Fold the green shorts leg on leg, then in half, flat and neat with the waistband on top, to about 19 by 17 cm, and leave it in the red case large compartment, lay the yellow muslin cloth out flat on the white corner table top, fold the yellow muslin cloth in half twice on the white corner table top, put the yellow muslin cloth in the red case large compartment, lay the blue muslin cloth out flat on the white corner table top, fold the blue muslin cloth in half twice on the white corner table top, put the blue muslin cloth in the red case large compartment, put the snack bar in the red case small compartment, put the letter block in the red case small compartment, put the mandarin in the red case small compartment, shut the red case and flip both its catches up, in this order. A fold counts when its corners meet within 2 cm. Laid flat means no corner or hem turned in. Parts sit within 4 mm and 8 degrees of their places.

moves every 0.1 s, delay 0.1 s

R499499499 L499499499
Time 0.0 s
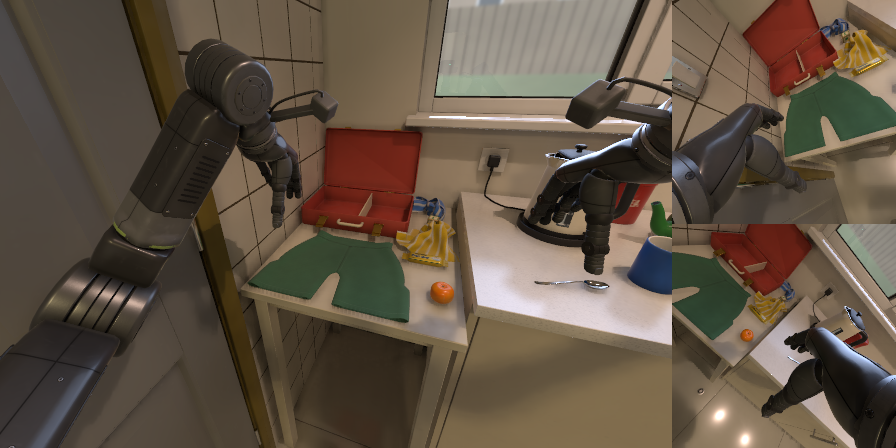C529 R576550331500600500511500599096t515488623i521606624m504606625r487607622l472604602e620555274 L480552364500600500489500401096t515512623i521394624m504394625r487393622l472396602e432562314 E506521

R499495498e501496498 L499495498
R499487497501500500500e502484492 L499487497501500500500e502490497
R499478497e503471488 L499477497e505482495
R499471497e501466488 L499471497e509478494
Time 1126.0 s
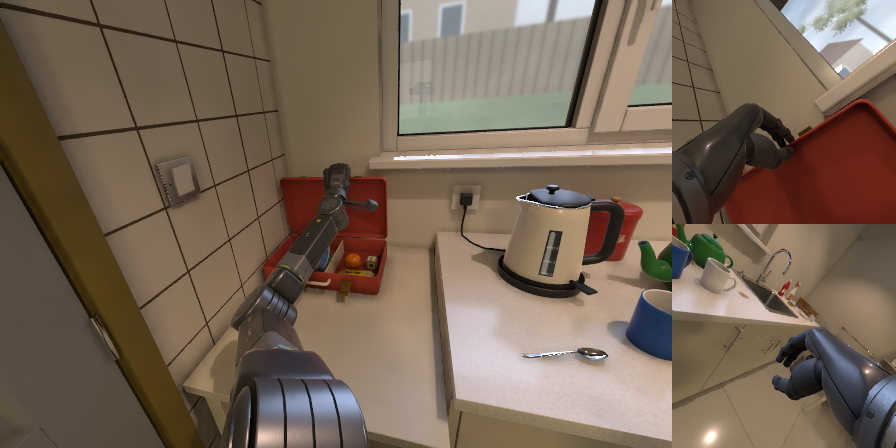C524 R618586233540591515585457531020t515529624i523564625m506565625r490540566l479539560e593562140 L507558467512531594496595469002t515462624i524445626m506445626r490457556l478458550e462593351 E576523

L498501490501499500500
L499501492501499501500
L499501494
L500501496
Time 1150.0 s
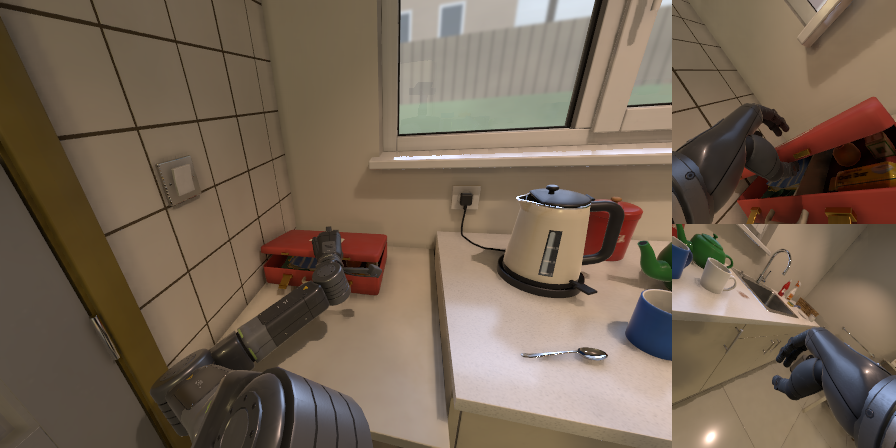C524 R618586233540590515585457531020t515529624i523564625m506565625r490540566l479539560e593562140 L494601427494562578504578438050t515486625i523421625m506421625r490460566l478461559e437604325 E576523

L500508499498499499500
L501506499498499499500
L501503499t501498499
hold
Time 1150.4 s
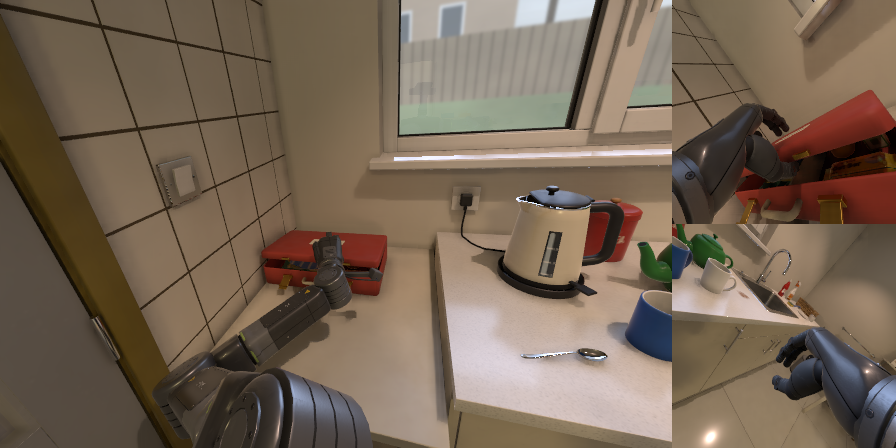C524 R614586232540590515585457531020t515529624i523564625m506565625r490540566l479539560e589561139 L491604426494564576505577436050t514486624i523421625m506421625r490460566l478461559e434605324 E576523

hold
Lt501499500
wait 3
L501499500
Lt501500501
hold
hold
L501499499
L501499498t501498500
L501499497
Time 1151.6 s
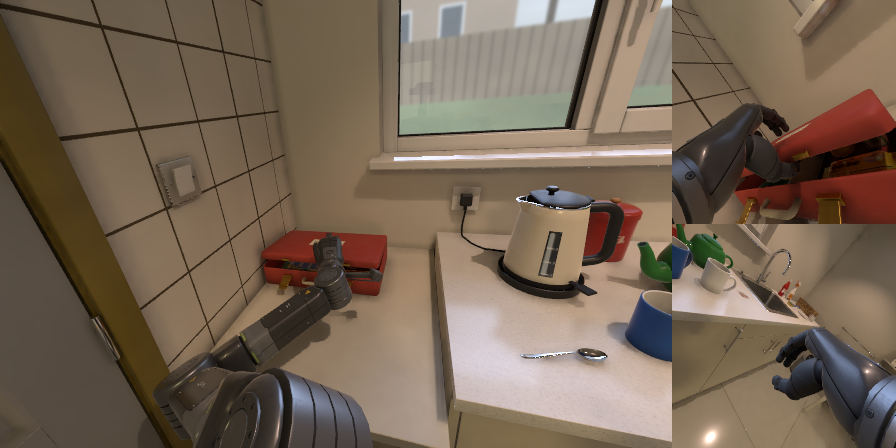C524 R614586232540590515585457531020t515529624i523564625m506565625r490540566l479539560e589561139 L491604425494564576505577436050t515486625i523421625m506421625r490460566l478461559e434605324 E576523

L500499496500500501500
L500500495t501498500
L500500494t501498500
L500500494
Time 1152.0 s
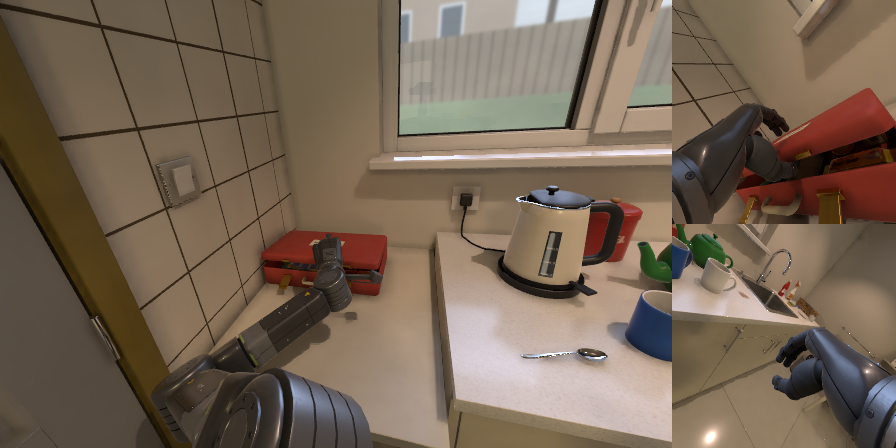C524 R614586232540590515585457531020t515529624i523564625m506565625r490540566l479539560e589561139 L491605424493564576505577436049t516485625i523421625m506421625r490460566l478461559e433605323 E576523

L500500494e497498498
L500500495
L500499495
L499500495t500499499
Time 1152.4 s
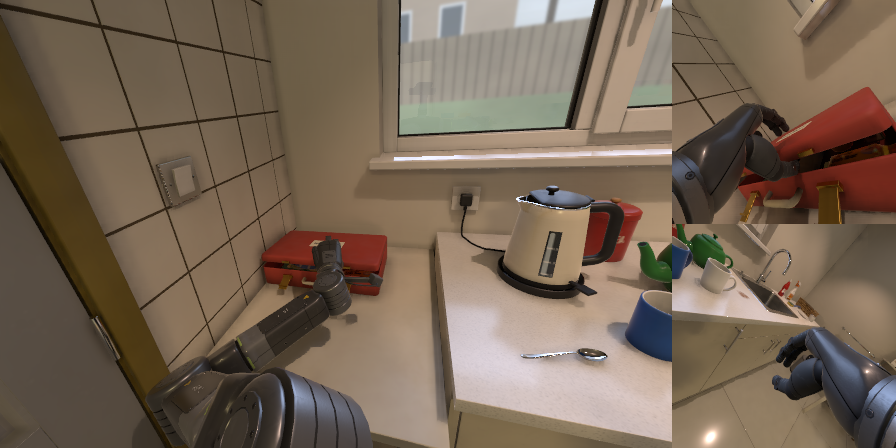C524 R614586232540590515585457531020t515529624i523564625m506565625r490540566l479539560e589561139 L490605422493564576505577436049t516485625i523421625m506421625r490460566l478461559e432605322 E576523

L499500495
L500501495t499499499
L500501495t499499500
L500502495
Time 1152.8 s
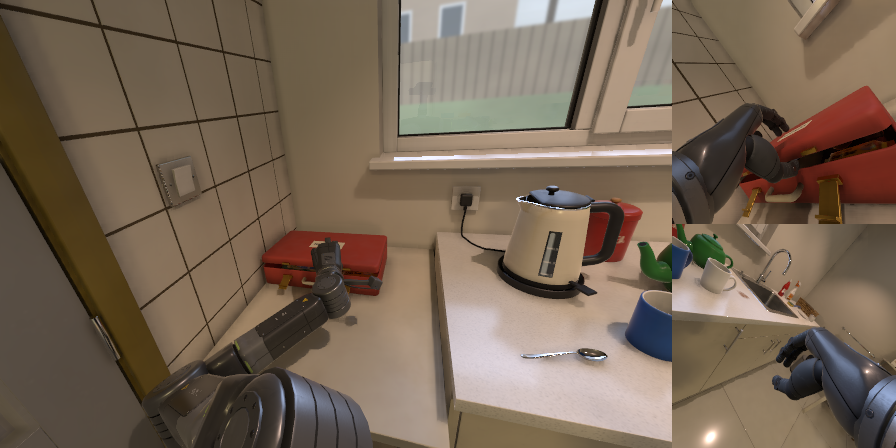C524 R614586232540590515585457531020t515529624i523564625m506565625r490540566l479539560e589561139 L490606420493564576505577436049t515485624i523421625m506421625r490460566l478461559e431606320 E576523

L500503496
L500503497t500499500
L500503497
L500502496t500501500
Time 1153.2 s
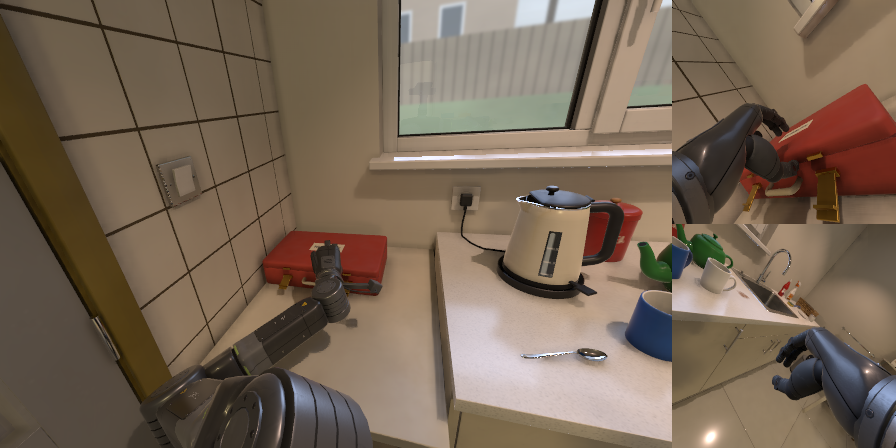C524 R614586232540590515585457531020t515529624i523564625m506565625r490540566l479539560e589561139 L489607419493564576505577436049t515485624i523421625m506421625r490460566l478461559e431606319 E576523

L500500496
L500499495
L499499495
L499500495
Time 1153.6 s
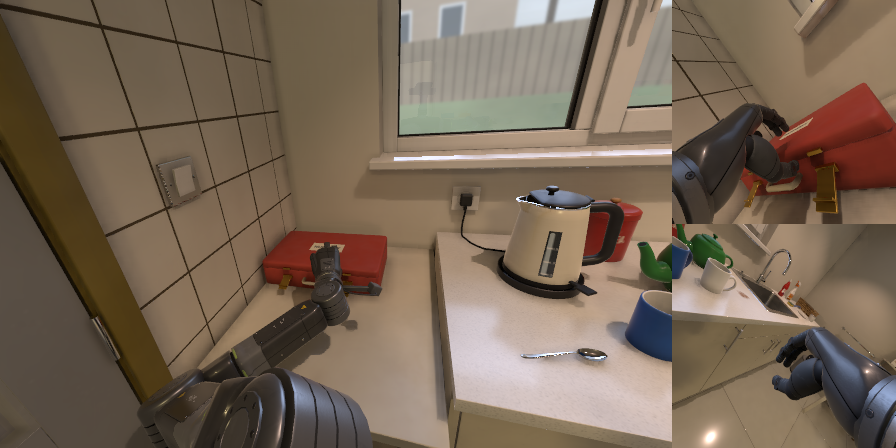C524 R614586232540590515585457531020t515529624i523564625m506565625r490540566l479539560e589561139 L489608418493564576505577436049t515485624i523421625m506421625r490460566l478461559e431607317 E576523

L500499495
L500499495
L500499496
hold
